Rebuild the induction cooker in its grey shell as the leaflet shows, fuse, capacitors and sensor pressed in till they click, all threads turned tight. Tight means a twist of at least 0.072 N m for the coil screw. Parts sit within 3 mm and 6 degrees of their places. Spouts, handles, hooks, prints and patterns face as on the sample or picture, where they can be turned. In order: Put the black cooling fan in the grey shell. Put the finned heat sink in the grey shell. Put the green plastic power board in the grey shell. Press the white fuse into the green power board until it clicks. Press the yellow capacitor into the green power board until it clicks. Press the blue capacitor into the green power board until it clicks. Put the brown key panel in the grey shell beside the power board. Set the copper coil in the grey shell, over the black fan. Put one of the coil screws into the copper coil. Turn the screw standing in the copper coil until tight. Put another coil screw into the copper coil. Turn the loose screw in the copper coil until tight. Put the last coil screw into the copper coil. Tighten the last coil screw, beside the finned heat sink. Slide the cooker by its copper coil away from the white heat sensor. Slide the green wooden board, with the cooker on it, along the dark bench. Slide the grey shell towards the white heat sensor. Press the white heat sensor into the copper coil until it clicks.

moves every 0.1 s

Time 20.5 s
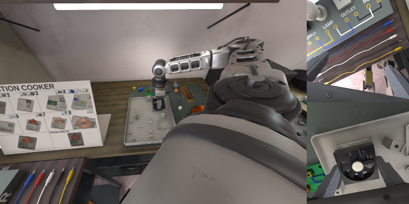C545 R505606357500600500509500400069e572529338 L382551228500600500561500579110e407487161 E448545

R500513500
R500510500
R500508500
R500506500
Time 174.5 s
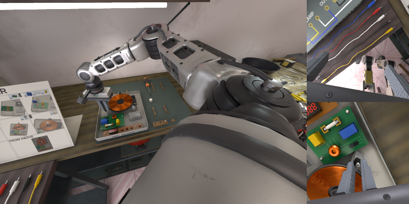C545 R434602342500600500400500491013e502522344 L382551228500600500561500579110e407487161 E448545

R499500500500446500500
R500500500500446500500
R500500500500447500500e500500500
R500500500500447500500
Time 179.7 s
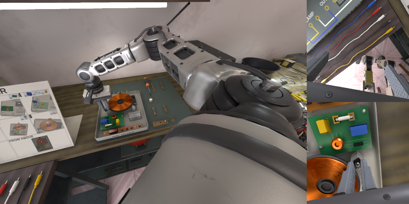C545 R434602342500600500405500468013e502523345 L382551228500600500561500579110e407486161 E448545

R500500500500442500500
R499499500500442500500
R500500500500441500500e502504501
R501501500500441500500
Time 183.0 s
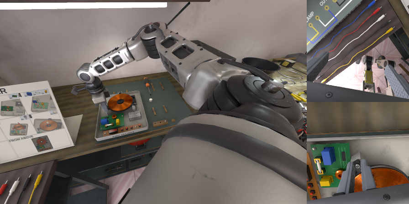C545 R434603342500600500458500591013e501521344 L382551228500600500561500579110e407486161 E448545

R500500500500503500500
R500499500500497500500
R500498500500476500500
R500497500500454500500
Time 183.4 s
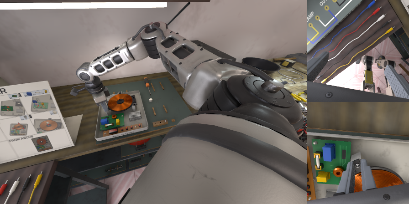C545 R434602342500600500437500578013e501521344 L382551228500600500561500579110e407486161 E448545

R501497500500444500500e502501501
R500499500500442500500
R500500500500442500500
R500501500500442500500e503503501
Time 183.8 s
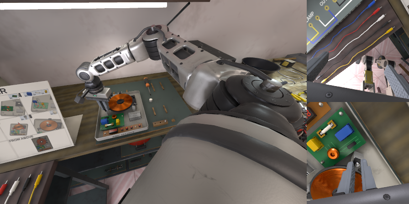C545 R434602342500600500400500502013e502522345 L382551228500600500561500579110e407487161 E448545

R500500500500442500500
R500500500500442500500e500502500
R500500500499443500500
R500499500499443500500
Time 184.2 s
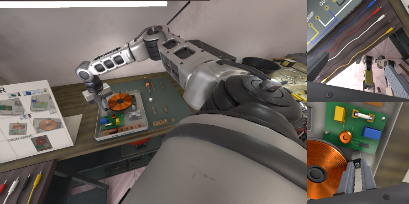C545 R434601342500600500427500432013e502523345 L382550227500600500561500579110e407486161 E448545

R500499501500442501500e502501501
R501501500500442500500
R500501500500442500500
R500501500500442500500e500502500
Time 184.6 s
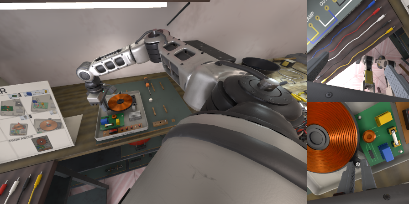C545 R434602342500600500516500401013e503525345 L382551228500600500561500579110e407486161 E448545

R500500500500442501500
R499500499500442501500
R500502500500443500500e501502500
R500504500500447500500
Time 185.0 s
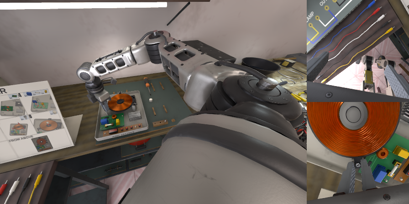C545 R434602342500600499580500440013e503526345 L382551228500600500561500579110e407486161 E448545

R500502500500466500500
R500501500
hold
hold
R500500500500500500496
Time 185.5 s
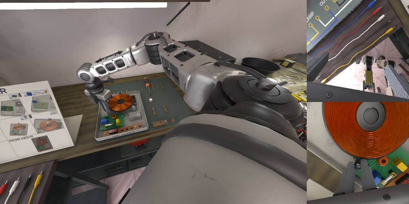C545 R434603342500600500594500466013e503527345 L382551228500600500561500579110e407486161 E448545

hold
R500500500500500500497
R499500500500500501497
hold
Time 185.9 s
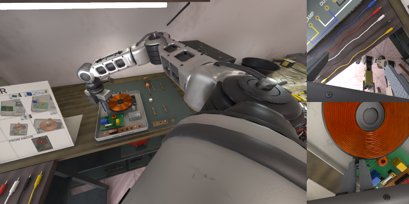C545 R434603342500600500594500466007e503527345 L382551228500600500561500579110e407486161 E448545

hold
R499500500500500500500
hold
hold
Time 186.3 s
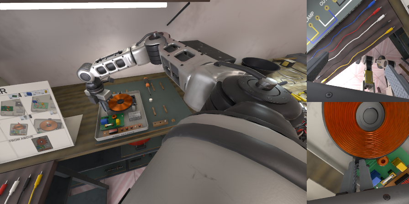C545 R434603342500600500594500466007e503527345 L382551228500600500561500579110e407486161 E448545

R499500500500518500500
R499500500500536500500e498496499
R499500500500544500500
R499501500500545500500
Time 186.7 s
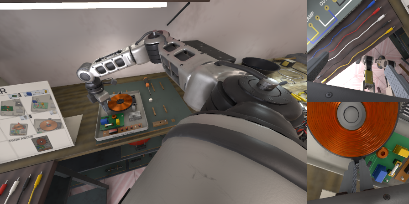C545 R434602342500600500578500437008e503526345 L382551228500600500561500579110e407487161 E448545

R499501500500544500500
R500501500500541500500e500498500
R500501500500526500500
R501501500500510500505
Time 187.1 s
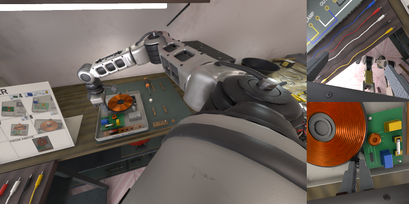C545 R434603342500600500527500404007e503526345 L382552228500600500561500579110e407487161 E448545

hold
hold
hold
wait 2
R503492500500502500500
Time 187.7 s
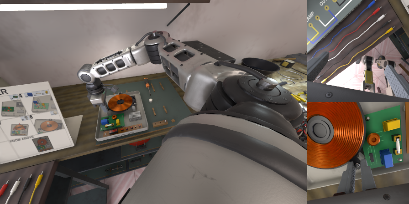C545 R434604342500600500525500403012e503526345 L382552228500600500561500579110e407487161 E448545

R510486499500506500500
R529488496500516500500
R548496493500526499500e543490511
R558499491500532500500e553492510
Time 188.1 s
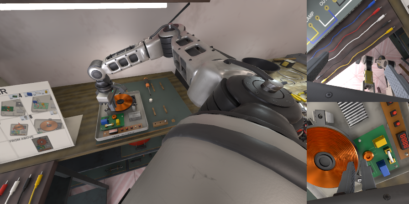C545 R450599340500600500495500400012e515522349 L382551228500600500561500579110e407486161 E448545

R560499490500534500500e556495506
R561499489499534499500
R562500489499534499505
R562500490500534499500
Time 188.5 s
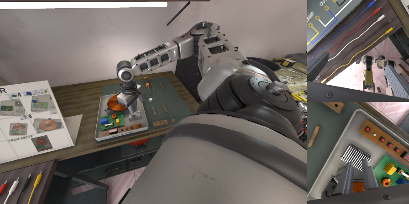C545 R473598336500600500452500412017e541521350 L382551228500600500561500579110e407486161 E448545

R562500490500534499500
R562500490500535499500
R561500491500534500500
R555501492500530500500
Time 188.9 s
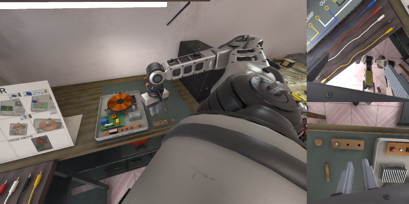C545 R503598331499600500412499453017e571528339 L382551228500600500561500579110e407486161 E448545

R547503492499526499500
R530507495499517499500
R515510498500508499500
R505507499500503499500
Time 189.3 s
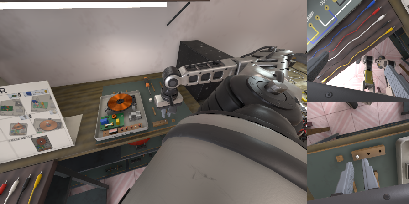C545 R514600329500600500404499473017e585533327 L382551228500600500561500579110e407486161 E448545

R501502500
hold
hold
R500508501
R500516501
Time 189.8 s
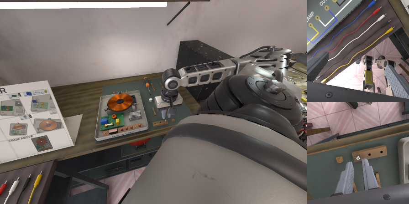C545 R514602329500600500404500474017e585533327 L382551228500600500561500579110e407486161 E448545

R500519501
R500518501
R500514500
R500509500
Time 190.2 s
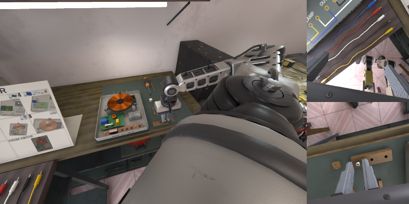C545 R514610330500600500404500473017e583532329 L382551228500600500561500579110e407486161 E448545

R500505500
hold
hold
R500499500500500500497
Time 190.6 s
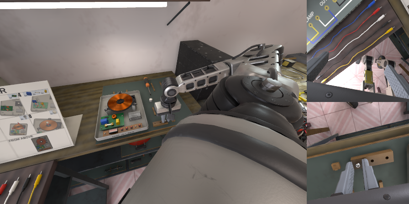C545 R514611330500600500404500474017e582532330 L382551228500600500561500579110e407486161 E448545

hold
R500500500500500500497
hold
R500500500500500500497
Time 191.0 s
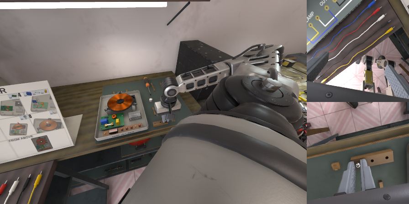C545 R514611330500600500404500474011e582532330 L382551228500600500561500579110e407486161 E448545

hold
R500500500500500500497
hold
hold
R500492500
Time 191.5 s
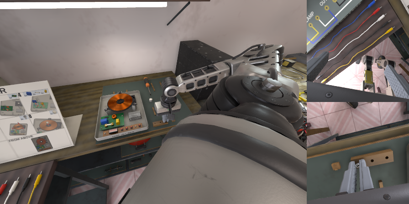C545 R514611330500600500404500474007e582532330 L382551228500600500561500579110e407486161 E448545

R500482500500499500500
R498468501500495500500
R495460502500489500500
R489471505500473500500
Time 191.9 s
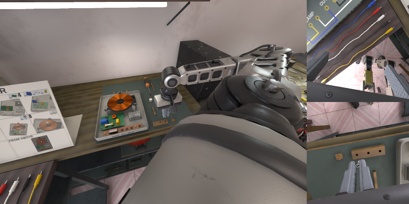C545 R513598330500600500406500466007e585532327 L382551228500600500561500579110e407486161 E448545

R484488508500457500500
R481497510500450500500
R480499510500449500500
R481500510500449500500
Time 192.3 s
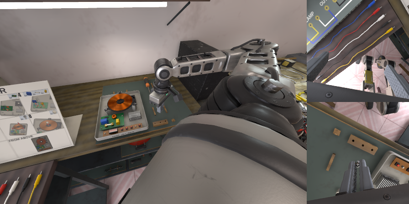C545 R506595334500600500451500413007e577530334 L382551228500600500561500579110e407486161 E448545

R481501510500449500500
R481500511500449500500
R481500510500449500500
R481500510501449500500e480494512
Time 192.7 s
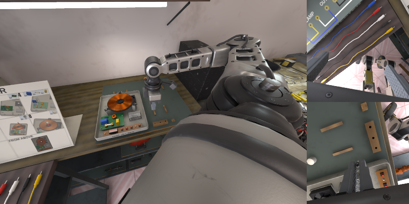C545 R498595338500600500516500401007e568528341 L382551228500600500561500579110e407486161 E448545

R481500510501449500500e480492511 Le500497500
R480500510500449500500
R480500510500448500500
R481500510500448500500
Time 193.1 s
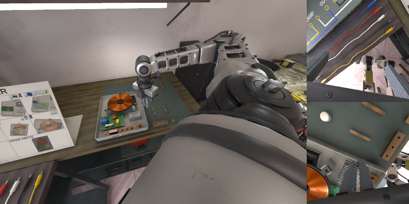C545 R489596343501600500586500450007e559527345 L382552228500600500561500579110e407486161 E448545

R481500510500449501500
R481500510499449501500e481494506 Le501500500
R481500510500449500500
R481499510501449500500
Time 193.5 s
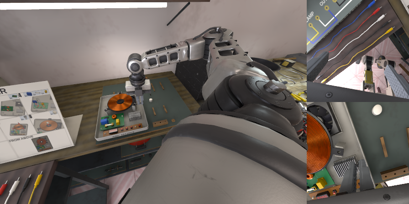C545 R480595347500600500597500525007e550524348 L382551228500600500561500579110e407486161 E448545

R482500509500450500500
R483501509500454500500
R485502508500461500500
R490505505500473500500e488499502
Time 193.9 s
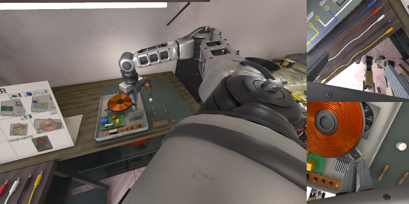C545 R473596351501600500560500580007e543525350 L382551228500600500561500579110e407486161 E448545

R495507502500485501500e494498501 Le498503499
R498505501500493501500
hold
hold
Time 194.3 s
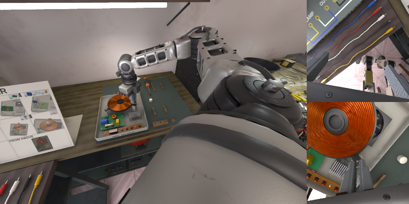C545 R471598352500600500547500588007e541524350 L382551228500600500561500579110e407487161 E448545

R501500500
R501501500
R500504499
R500507499
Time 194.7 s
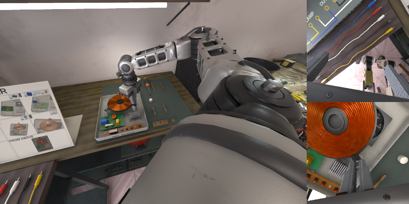C545 R471599352500600500547500588007e541524350 L382551228500600500561500579110e407487161 E448545

R500508499
R500508500
R500507500
R500505500
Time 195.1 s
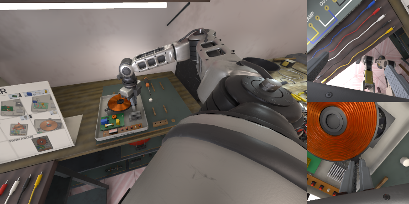C545 R471602352500600500547500588008e540526350 L382551228500600500561500579110e407487161 E448545

R500503500
hold
hold
hold
R500501500500524499500
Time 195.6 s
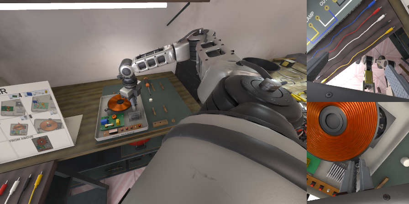C545 R471602352500600500551500586007e540526350 L382551228500600500561500579110e407487161 E448545

R500500500500548500500
R500500500500556500500e499500500
R500500500500557500500
R501500501500557500500
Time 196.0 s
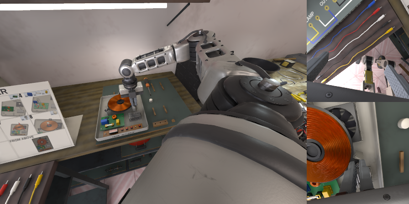C545 R471603351500600500598500519007e540527350 L382552228500600500561500579110e407487161 E448545

R501500501500558500500e500499500 Le501500500
R501500501500558499500
R501500501500557499500
R501500501500557500500
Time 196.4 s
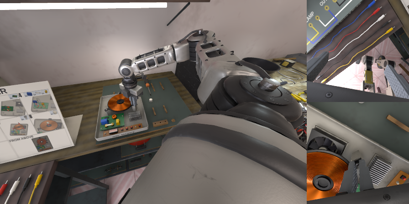C545 R471602351500600500578500438007e540526350 L382551228500600500561500579110e407487161 E448545

R502500501500557500500e500498500 Le500500501
R502500501500559499500
R502500500500559499500
R502500500500558500500
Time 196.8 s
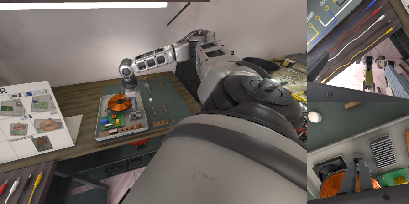C545 R471602352500600500503500400007e540526350 L382551228500600500561500579110e407486161 E448545

R502500500500558500500e500500500
R502500500500558499500
R502500499499553499505
R502500499499533500500
